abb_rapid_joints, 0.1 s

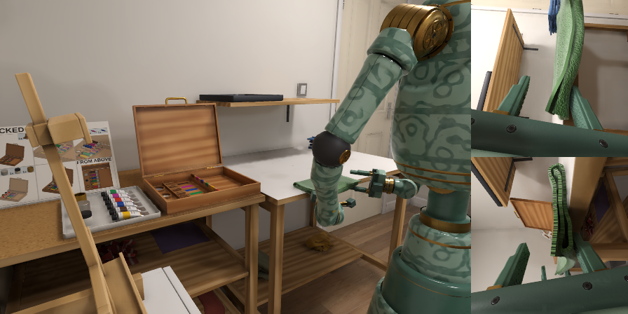R joints 20 26 -85 62 -106 -66 81, 381 -80 24, 77 64 7, 16 -9 -98, 62. L joints 21 30 -86 62 -106 -68 85, 380 109 24, 76 -64 6, 15 9 -98, 56. Torso joints 443. Base. Camera -347 945 397, 83 -51 -23, -53 -85 0
T_ROB_R: MoveAbsJ [20.1,26.3,-85.0,61.6,-105.6,-65.8,81.3], vmax, fine, tool0;
T_ROB_R: g_MoveTo 61.7;
T_ROB_L: MoveAbsJ [20.7,29.8,-86.2,62.0,-105.6,-68.0,85.3], vmax, fine, tool0;
T_ROB_L: g_MoveTo 56.2;
Set_torso [443.4];
Set_base [0.0,0.0,0.0];

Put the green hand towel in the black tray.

T_ROB_R: MoveAbsJ [20.1,26.0,-85.0,60.6,-105.7,-66.3,81.7], vmax, fine, tool0;
T_ROB_R: g_MoveTo 58.7;
T_ROB_L: MoveAbsJ [20.6,29.3,-86.2,60.8,-105.8,-68.8,85.9], vmax, fine, tool0;
T_ROB_L: g_MoveTo 54.7;
Set_base [0.1,0.0,0.0];
